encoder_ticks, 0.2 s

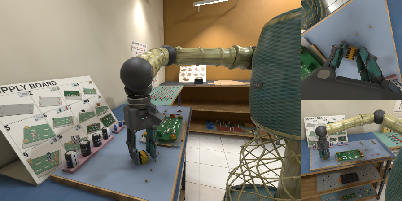R joints 95 0 81 84 -84 -81 -38, 687 277 49, 0 0 -100, 86 51 0, 42. Torso joints 560. Base. Camera 627 648 300, 7 -97 -24, -100 -6 -5
3132,2053,2965,3003,1094,1123,1616,42,560,0,0,2048

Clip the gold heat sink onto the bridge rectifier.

3125,2055,2972,3004,1087,1117,1617,42,561,0,0,2048
